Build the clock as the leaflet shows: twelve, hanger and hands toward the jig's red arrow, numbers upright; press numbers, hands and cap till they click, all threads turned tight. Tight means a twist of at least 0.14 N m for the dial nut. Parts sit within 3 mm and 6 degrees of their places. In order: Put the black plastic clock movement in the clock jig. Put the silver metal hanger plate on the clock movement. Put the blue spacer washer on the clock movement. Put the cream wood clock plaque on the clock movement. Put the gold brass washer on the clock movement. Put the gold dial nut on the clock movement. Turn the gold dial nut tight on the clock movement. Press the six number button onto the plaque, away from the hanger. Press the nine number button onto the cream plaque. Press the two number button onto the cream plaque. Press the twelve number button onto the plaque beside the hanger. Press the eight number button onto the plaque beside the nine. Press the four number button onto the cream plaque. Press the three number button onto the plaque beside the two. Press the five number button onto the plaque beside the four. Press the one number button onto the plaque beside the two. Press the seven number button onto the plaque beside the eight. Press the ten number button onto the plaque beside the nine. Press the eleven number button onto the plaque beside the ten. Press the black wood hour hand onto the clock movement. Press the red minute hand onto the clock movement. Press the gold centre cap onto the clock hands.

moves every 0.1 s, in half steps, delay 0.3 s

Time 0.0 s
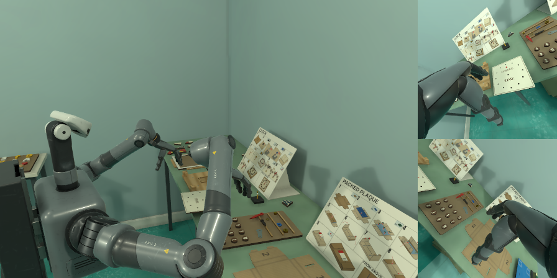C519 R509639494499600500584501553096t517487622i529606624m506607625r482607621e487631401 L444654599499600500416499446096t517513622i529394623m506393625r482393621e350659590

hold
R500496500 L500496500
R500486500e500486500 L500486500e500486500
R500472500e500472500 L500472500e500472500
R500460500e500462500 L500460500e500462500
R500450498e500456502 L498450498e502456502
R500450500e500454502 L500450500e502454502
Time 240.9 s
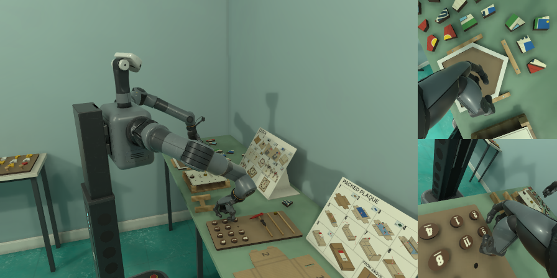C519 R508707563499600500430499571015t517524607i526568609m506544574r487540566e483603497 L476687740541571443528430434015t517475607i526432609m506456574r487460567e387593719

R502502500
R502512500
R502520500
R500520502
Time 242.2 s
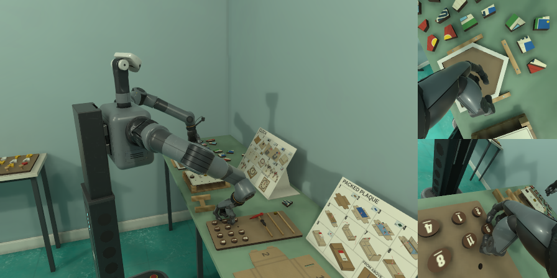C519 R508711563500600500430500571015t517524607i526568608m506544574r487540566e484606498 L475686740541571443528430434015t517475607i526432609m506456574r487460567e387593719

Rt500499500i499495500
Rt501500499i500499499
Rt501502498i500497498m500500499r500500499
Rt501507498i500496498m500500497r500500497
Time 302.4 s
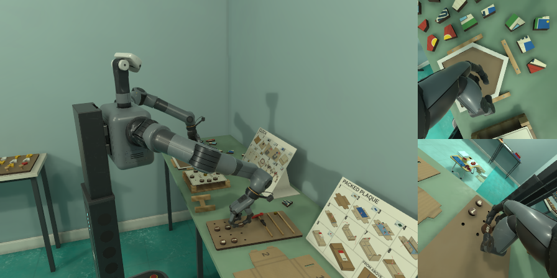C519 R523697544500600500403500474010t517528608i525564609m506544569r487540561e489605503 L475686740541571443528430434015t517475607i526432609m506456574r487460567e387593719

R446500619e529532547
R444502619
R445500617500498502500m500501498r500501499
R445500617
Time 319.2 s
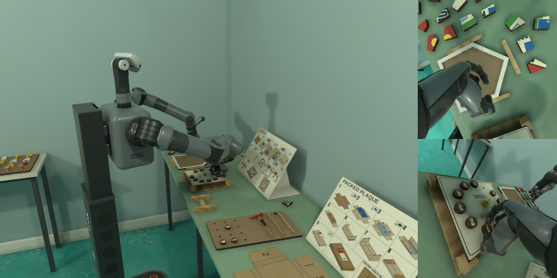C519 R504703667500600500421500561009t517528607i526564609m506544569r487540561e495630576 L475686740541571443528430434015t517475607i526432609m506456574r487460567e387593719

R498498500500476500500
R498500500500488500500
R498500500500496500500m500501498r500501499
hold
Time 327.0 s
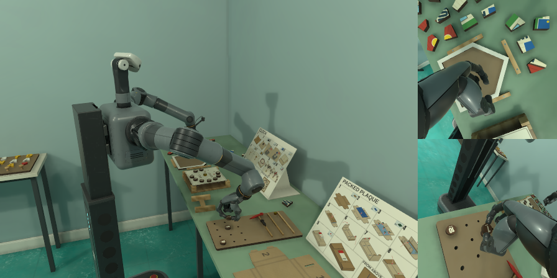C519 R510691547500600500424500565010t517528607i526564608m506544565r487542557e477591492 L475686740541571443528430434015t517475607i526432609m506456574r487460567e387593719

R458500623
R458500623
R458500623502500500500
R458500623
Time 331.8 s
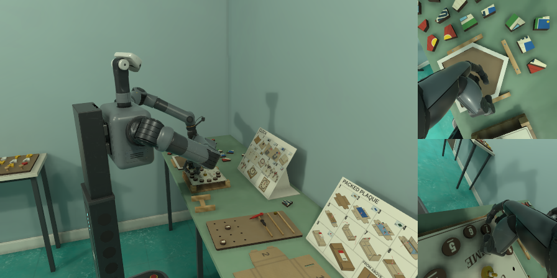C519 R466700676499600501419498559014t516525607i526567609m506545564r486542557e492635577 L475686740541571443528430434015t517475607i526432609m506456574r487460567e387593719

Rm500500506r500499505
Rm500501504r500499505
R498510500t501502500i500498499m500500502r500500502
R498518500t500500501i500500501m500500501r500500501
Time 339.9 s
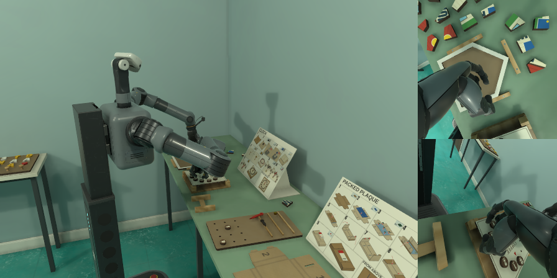C519 R480691633500600501420500560014t517525608i526568609m506544575r487540567e499625530 L475686740541571443528430434015t517475607i526432609m506456574r487460567e387593719

R531502371498512500500
R531502371498510502500
R531502373498510502500
R531502373498510500500
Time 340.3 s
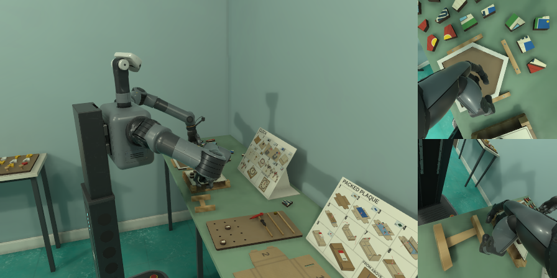C519 R486692605500600501426500567014t517525608i526568609m506544575r487540567e490612506 L475686740541571443528430434015t517475607i526432609m506456574r487460567e387593719

R529502371498510500500
R531502371498510500500
R531500371498510500500
R531500373498510500500
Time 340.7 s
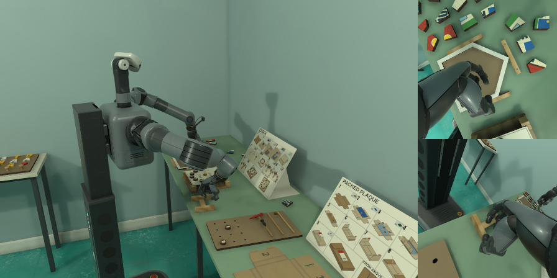C519 R493692577500600501431500573014t517525608i526568609m506544575r487540567e478594493 L475686740541571443528430434015t517475607i526432609m506456574r487460567e387593719

R531502371498510500500
R529508373500512502500
R528516381500512502500
R522542412
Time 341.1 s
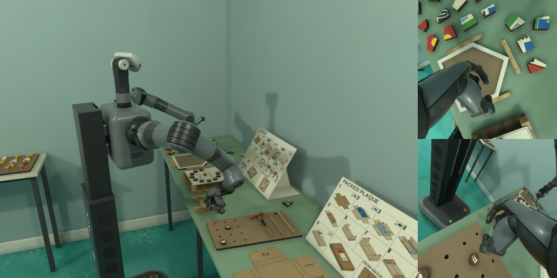C519 R499692549501600500438500578014t517525608i526568609m506544575r487540567e471580491 L475686740541571443528430434015t517475607i526432609m506456574r487460567e387593719

R511566450498502500500
R503566479
R501550496
R500526500
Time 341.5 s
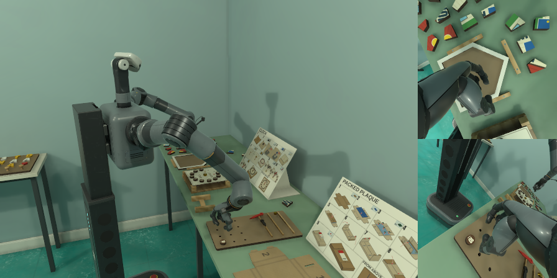C519 R504698526500600501443499582014t517525608i526568609m506544575r487540567e471583490 L475686740541571443528430434015t517475607i526432609m506456574r487460567e387593719

R498508502
hold
hold
R500508500
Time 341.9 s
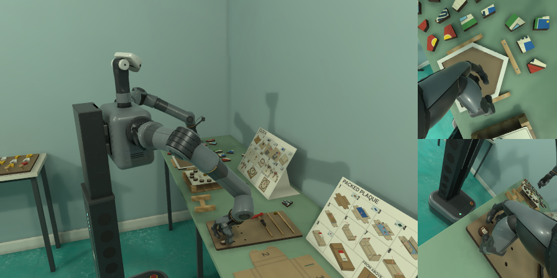C519 R505707525500600500443500582014t517525608i526568609m506544575r487540567e473589490 L475686740541571443528430434015t517475607i526432609m506456574r487460567e387593719

R502516500
R502518500
R500514500
hold
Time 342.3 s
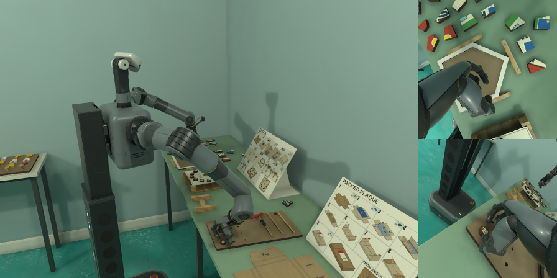C519 R505709525500600500443500582014t517525608i526568609m506544575r487540567e473591490 L475686740541571443528430434015t517475607i526432609m506456574r487460567e387593719

hold
R498500498t500503500i500497500
R498498498t500505500i500495500
hold
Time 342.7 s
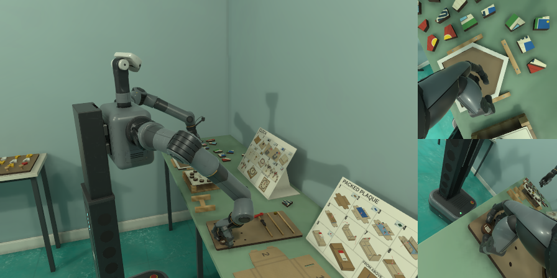C519 R505711525500600500443500582014t517525608i526568609m506544575r487540567e473592490 L475686740541571443528430434015t517475607i526432609m506456574r487460567e387593719

Rt500499500i500499500
Rt500501499i500498499m500500499r500500499
R500498500t501504498i500496498m500500497r500500497
R500492500t501506497i500495497
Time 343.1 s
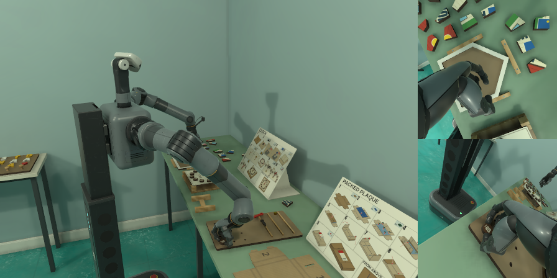C519 R505710525500600500443500582011t517527608i526565609m506544575r487540567e473592489 L475686740541571443528430434015t517475607i526432609m506456574r487460567e387593719

R500484500m500500497r500500497
R500470500t501506498i500494498m500500497r500500497
R501452504m500500497
R499430520m500500497r500500497
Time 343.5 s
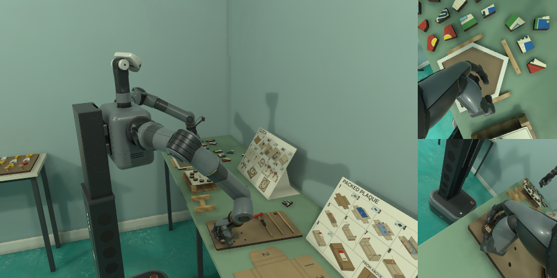C519 R505709525500600500443500582010t517528607i526564608m506544572r487540564e473590489 L475686740541571443528430434015t517475607i526432609m506456574r487460567e387593719

R496418543m500500497r500500497
R491442578
R489476609m500500497r500501497
R489496625502498502500
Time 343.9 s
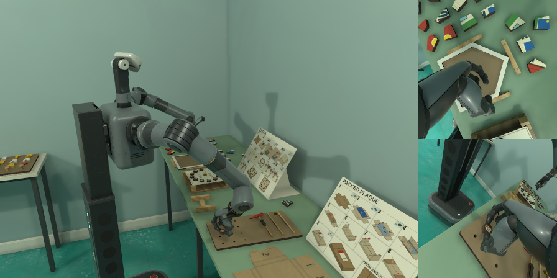C519 R504695529500600500443500582010t517528607i526564609m506544568r487541560e470579491 L475686740541571443528430434015t517475607i526432609m506456574r487460567e387593719

R489500627m500500497
R489500627m500501498r500501499e534552509
R489498627
R487498627502498500500
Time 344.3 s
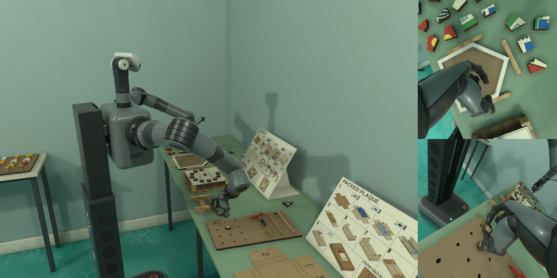C519 R502692555499600500442499582010t517528607i526564609m506544565r487541557e473585491 L475686740541571443528430434015t517475607i526432609m506456574r487460567e387593719

R487500627
R489498627
R489498627502500500500
R487500625
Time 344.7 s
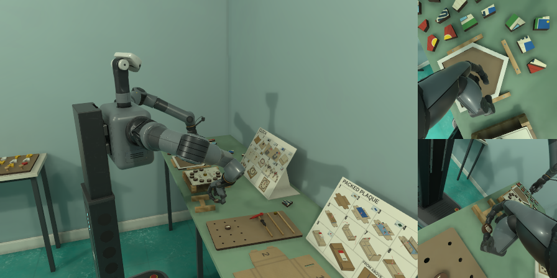C519 R499692583499600500441499581010t517528607i526564609m506545564r486542556e483600496 L475686740541571443528430434015t517475607i526432609m506456574r487460567e387593719

R487500625502500500500e545562579
R487500625e542554587
R489500627502500500500e538548596
R489500627e530544603
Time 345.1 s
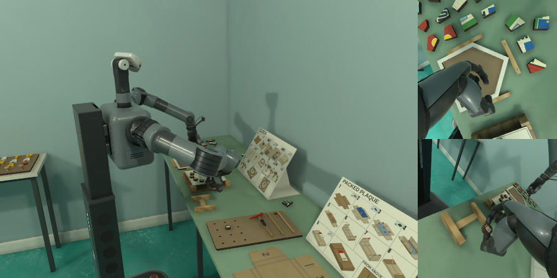C519 R497692610499600500441499581010t517528607i526564609m506545564r486542556e493615511 L475686740541571443528430434015t517475607i526432609m506456574r487460567e387593719

R489500625502498500500e523536608
R489502625502498502500e515530611
R489502625e508522614
R489502625502500500500
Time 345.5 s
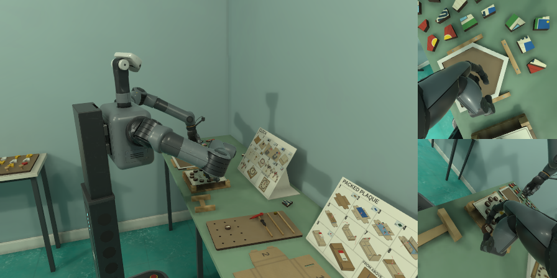C519 R494691638498600501440498580010t517528607i526564609m506545564r486542556e500624534 L475686740541571443528430434015t517475607i526432609m506456574r487460567e387593719

R491500624
R489502623502500500500
R490504620
R492516602502500500500
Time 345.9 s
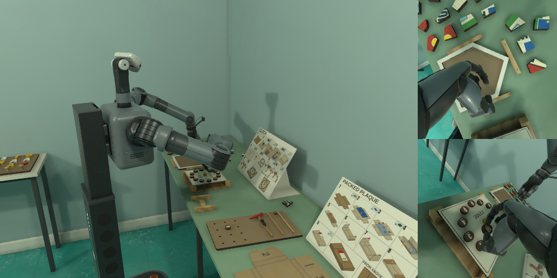C519 R492691666498600501439498579010t517528607i526564609m506545564r486542556e500628560 L475686740541571443528430434015t517475607i526432609m506456574r487460567e387593719

R495532577
R498542543502500500500
R502542512
R504528499
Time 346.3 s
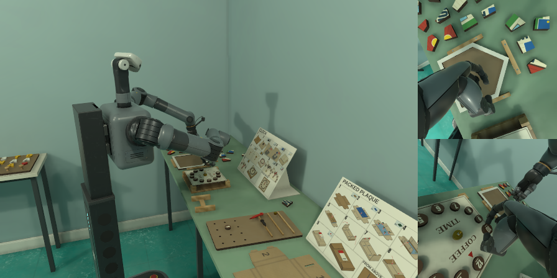C519 R490694688497600501439497579010t517528607i526564609m506545564r486542556e491629585 L475687740541571443528430434015t517475607i526432609m506456574r487460567e387593719

hold
hold
hold
R500504498i499492496
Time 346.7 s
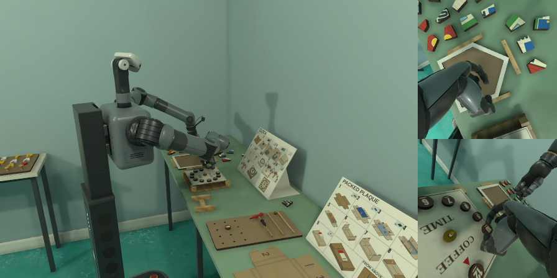C519 R490700690497600502439497579010t517528607i526564609m506545564r486542556e488631588 L475686740541571443528430434015t517475607i526432609m506456574r487460567e387593719

R500508498500502500500t501508498i499491495
R500510500t502508498r500501500
R499508504t502509498i499490496
R499506506
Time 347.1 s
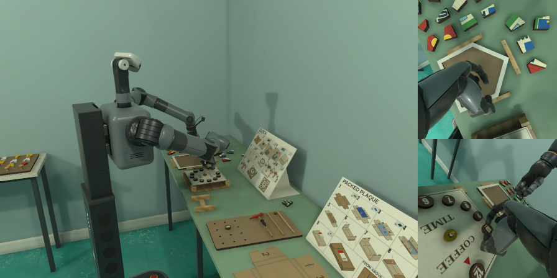C519 R490701690497600502439497579010t517528607i526564609m506545564r486542556e488631588 L475686740541571443528430434015t517475607i526432609m506456574r487460567e387593719

R501504504
R500502500
R499504496
R501508496
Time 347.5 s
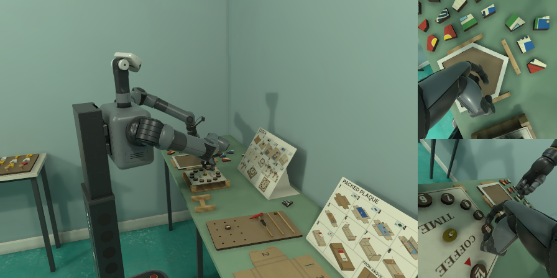C519 R490702691497600502439497580010t517528608i525563609m506545564r486543556e487631590 L475686740541571443528430434015t517475607i526432609m506456574r487460567e387593719

R500510500
R500510500
R500512500
hold
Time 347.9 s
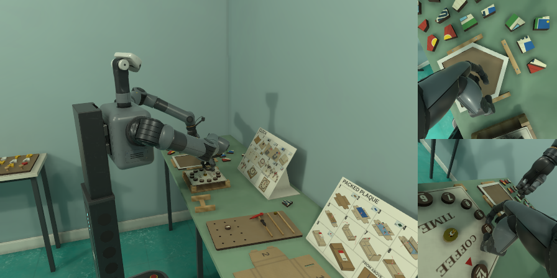C519 R490703691497600503439496580010t517528607i525563609m506545564r486543556e486632590 L475686740541571443528430434015t517475607i526432609m506456574r487460567e387593719

hold
R502506498t501507498i499493496
R502504498t501502500i500497499
R502502500t500499500i500501500
R500500500t500498500
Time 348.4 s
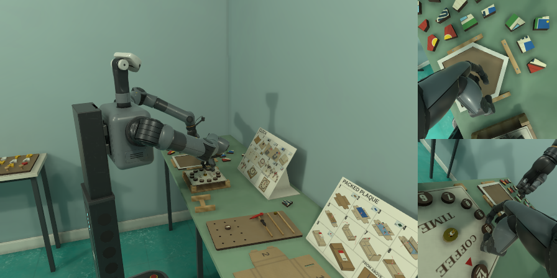C519 R490703691498600502439497579010t517528607i525563609m506545564r486543556e486632590 L475686740541571443528430434015t517475607i526432609m506456574r487460567e387593719

R500494500t500497501i500502500e506492499
R500484498t500497500
R500464498
R500452498t500500499i500502500m500499503r500499503
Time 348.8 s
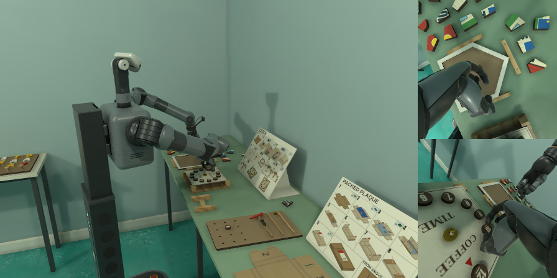C519 R490703691497600502439497579012t517526607i526565609m506545564r486543556e487631590 L475686740541571443528430434015t517475607i526432609m506456574r487460567e387593719

R500462500t500501500m500500506r500498506
R500480500m500500506r500497507
Rm500500506r500498506
Rm500500505r500499504
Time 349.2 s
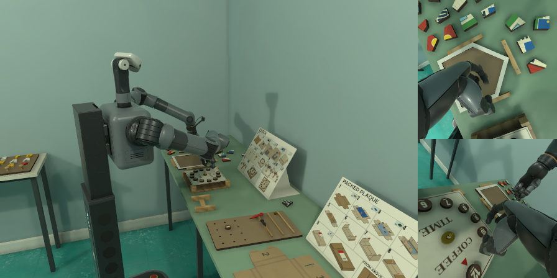C519 R490695690498600502439497580015t517524607i526567609m506544565r487543558e490628587 L475686740541571443528430434015t517475607i526432609m506456574r487460567e387593719

R500500500m500499504r500500503
hold
hold
Rm500500501
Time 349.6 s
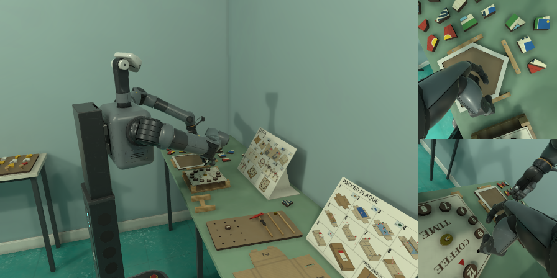C519 R490694690497600502439497580015t517525607i526568609m506544573r487540565e490628587 L475687740541571443528430434015t517475607i526432609m506456574r487460567e387593719

Re496508501
Re484528500
Re474542500
Re468546502
Re465542507
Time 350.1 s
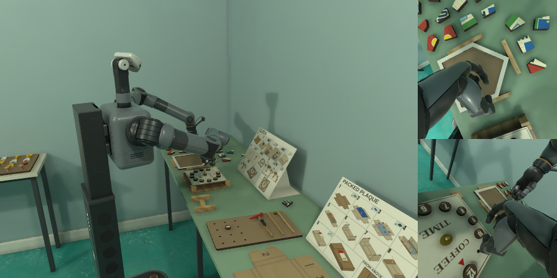C519 R490694690497600502439497579014t517525607i526568609m506544575r487540566e489631587 L475686740541571443528430434015t517475607i526432609m506456574r487460567e387593719

Re461538509
R500502500e459534512
R502502498e467524511
Re483512506
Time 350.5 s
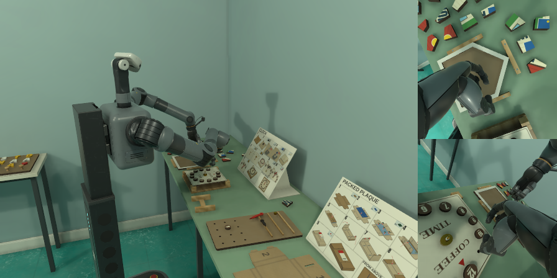C519 R490694691497600503439496579014t517525607i526568609m506544575r487540567e481640588 L475686740541571443528430434015t517475607i526432609m506456574r487460567e387593719

hold
hold
hold
R502490488500504500500e513504478
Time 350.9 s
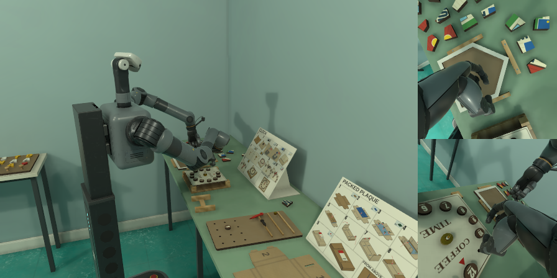C519 R490694690497600503439496579014t517525607i526568609m506544575r487540567e477643590 L475686740541571443528430434015t517475607i526432609m506456574r487460567e387593719

R506482467500508500500e530510451
R511486432500516500500e534528410
R515494401500524500500
R518500380498528500500
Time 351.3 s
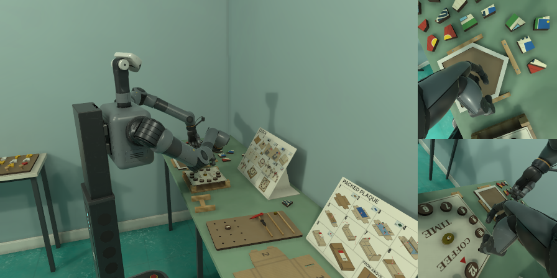C519 R490692687498600502442497581014t517525607i526568609m506544575r487540567e480644584 L475687740541571443528430434015t517475607i526432609m506456574r487460567e387593719

R519500374498528500500
R519500374498530500500
R519502376498530500500
R519502374498530500500
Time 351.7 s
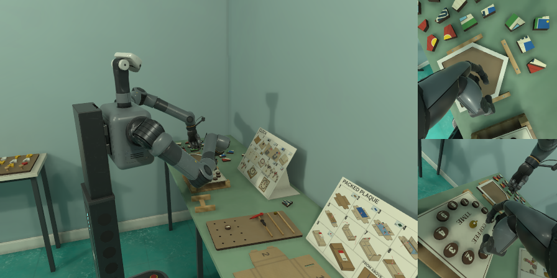C519 R494691663499600503459497591014t517525607i526568609m506544575r487540567e481654557 L475686740541571443528430434015t517475607i526432609m506456574r487460567e387593719

R521500374498530500500
R521500374498530500500
R521502374498530500500
R521502372498530500500e435484398
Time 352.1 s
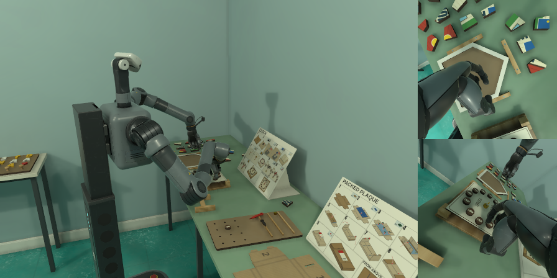C519 R498691637500600502480498598014t517525607i526568609m506544575r487540567e474657530 L475686740541571443528430434015t517475607i526432609m506456574r487460567e387593719

R521500372498530500500
R521500374498530500500
R521502374498530500500
R521502374498530500500e420462432
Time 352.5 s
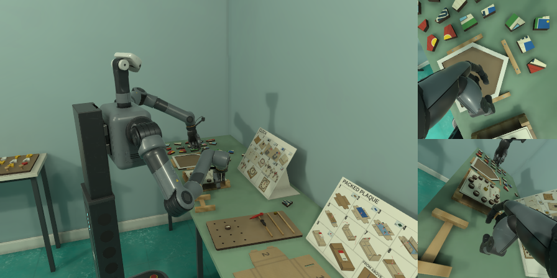C519 R502691609500600502503498600014t517525607i526568609m506544575r487540567e460654507 L475687740541571443528430434015t517475607i526432609m506456574r487460567e387593719

R521500374498530500500e420464445
R523500374496532501500e421464452
R521504376496532501500e422466464
R521510376498532500500e424472476
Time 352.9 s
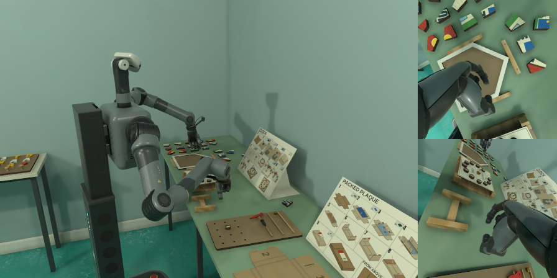C519 R507691582500600502526498597014t517525607i526568609m506544575r487540567e442645492 L475686740541571443528430434015t517475607i526432609m506456574r487460567e387593719

R518520382498532500500
R513544417498520500500
R508566454
R506566483
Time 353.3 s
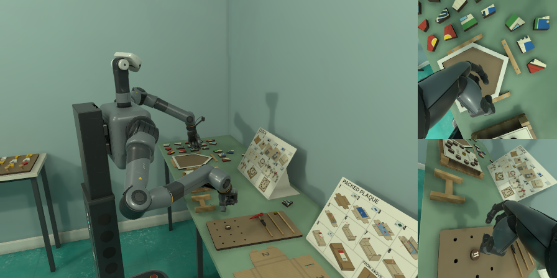C519 R511694556500600501548499588014t517525607i526568609m506544575r487540567e426639486 L475686740541571443528430434015t517475607i526432609m506456574r487460567e387593719

R503550495
R500526500
hold
hold
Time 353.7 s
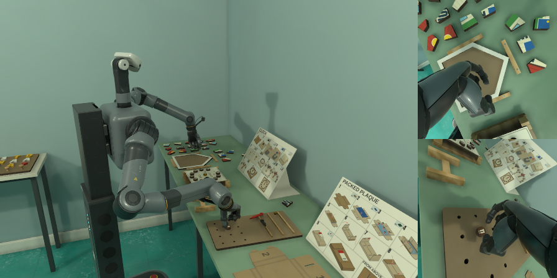C519 R512706550499600500550500586014t517525607i526568609m506544575r487540567e425641488 L475687740541571443528430434015t517475607i526432609m506456574r487460567e387593719

hold
R500504502
R501506504
R501510504
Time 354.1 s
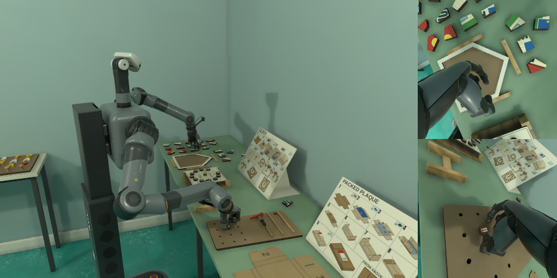C519 R512707550500600500550500586014t517525607i526568609m506544575r487540567e425641488 L475686740541571443528430434015t517475607i526432609m506456574r487460567e387593719

R498514502
R498514500
R500512498
hold
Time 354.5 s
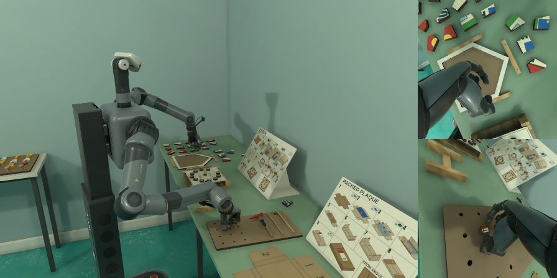C519 R512710550500600500550500586014t517525607i526568609m506544575r487540567e425642488 L475686740541571443528430434015t517475607i526432609m506456574r487460567e387593719

R500502500
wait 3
R500500500t500505500i499495500
R502498500
Ri500498500
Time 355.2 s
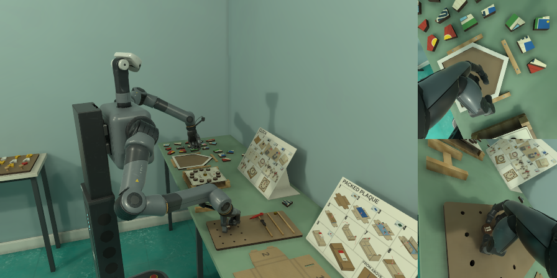C519 R512711550500600500550500586014t517525607i526568609m506544575r487540567e425643489 L475686740541571443528430434015t517475607i526432609m506456574r487460567e387593719

Rt501500499i500499499
Rt501502499i500497498m500500498r500500498
R500498500t501505498i500494497m500500497r500500497
R500492500
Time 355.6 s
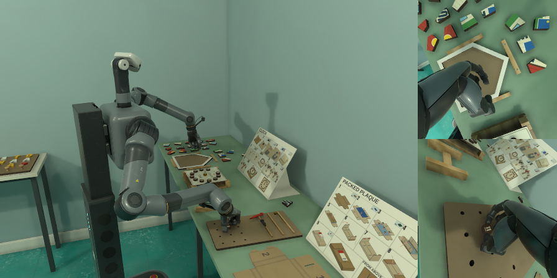C519 R512711550500600500550500586011t517527608i526565609m506544575r487540567e425643489 L475686740541571443528430434015t517475607i526432609m506456574r487460567e387593719

R500484500t501506498i500494498m500500497r500500497
R500470500m500500497r500500497
R499454504m500500497
R498430516m500500497r500500497
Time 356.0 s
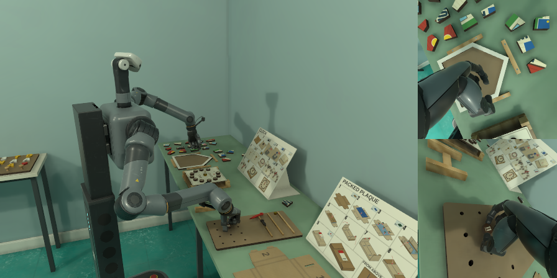C519 R512709550500600500550500586010t517528607i526564608m506544572r487540563e425642488 L475686740541571443528430434015t517475607i526432609m506456574r487460567e387593719

R495418537
R492440574m500500497r500501497
R491472606e542538524
R491492622502498500500m500500497r500501498e548552540
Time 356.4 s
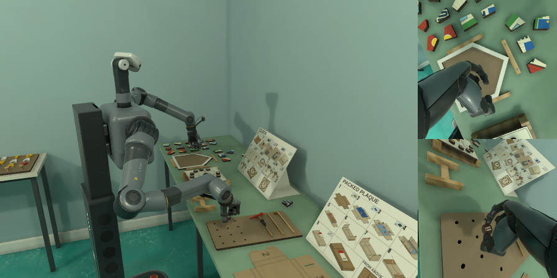C519 R511695554500600500550500586009t517528607i526564609m506544568r487540560e426639486 L475686740541571443528430434015t517475607i526432609m506456574r487460567e387593719

R489498625e551556549
R489500625
R489500623m500501498r500501499
R487500623502498498500
